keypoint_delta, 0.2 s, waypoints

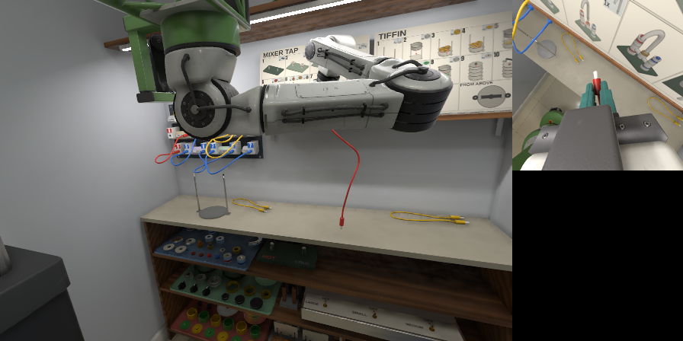R 207 38 863, -19 83 53, 91 -6 42, 14. Base. Camera 476, -2 26 97, 100 7 0

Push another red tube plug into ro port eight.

R452496498529497516508500497 B500500500
